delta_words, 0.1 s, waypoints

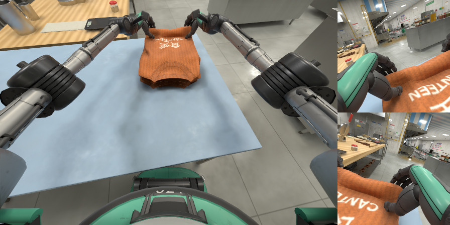R 97 302 680, -46 78 42, 0 -47 88, 47, tips 15 13 124, 21 75 125, 4 75 125, -12 76 122, -28 78 109. L -86 304 676, 45 78 43, 0 48 -88, 38, tips 15 -21 124, 21 -73 125, 4 -74 125, -13 -74 122, -28 -76 110. Base. Head 0 48. Camera 1205, 0 87 50, 100 0 0

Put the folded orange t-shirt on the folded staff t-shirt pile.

R up 1 away 1 tipaway 2 open 11t500493500i500506500m500506500r500506500l500506500 L up 1 away 2 tipaway 2 open 10t500507500i500494500m500494500r500493500l500493500 B500500500 E497498
